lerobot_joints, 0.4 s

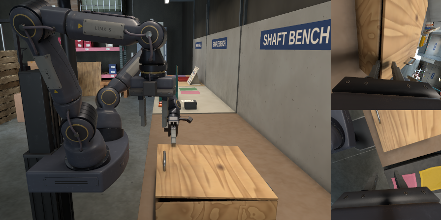R joints -9 -8 -18 103 -23 82 -86, 319 -360 1182, 0 0 -100, 98 -18 0, 46. L joints 20 39 3 119 44 41 -54, 378 111 938, 0 -77 -64, 3 -63 77, 32. Torso joints 585. Base. Camera 361 -1028 1374, -2 97 -23, 100 1 -1
{"right_j1.pos": -8.5, "right_j2.pos": -8.4, "right_j3.pos": -17.9, "right_j4.pos": 103.0, "right_j5.pos": -22.7, "right_j6.pos": 82.2, "right_j7.pos": -86.2, "right_grip.pos": 42, "left_j1.pos": 19.7, "left_j2.pos": 38.8, "left_j3.pos": 3.2, "left_j4.pos": 118.8, "left_j5.pos": 44.2, "left_j6.pos": 41.0, "left_j7.pos": -53.7, "left_grip.pos": 29, "t1.pos": 585.5, "forward.pos": 0.0, "left.pos": 0.0, "turn_left.pos": 0.0}

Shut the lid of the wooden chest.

{"right_j1.pos": -8.6, "right_j2.pos": -8.3, "right_j3.pos": -17.8, "right_j4.pos": 102.8, "right_j5.pos": -22.7, "right_j6.pos": 82.4, "right_j7.pos": -86.1, "right_grip.pos": 42, "left_j1.pos": 20.6, "left_j2.pos": 39.5, "left_j3.pos": 2.9, "left_j4.pos": 118.6, "left_j5.pos": 43.8, "left_j6.pos": 40.3, "left_j7.pos": -55.1, "left_grip.pos": 31, "t1.pos": 584.7, "forward.pos": -0.1, "left.pos": 0.1, "turn_left.pos": 0.0}
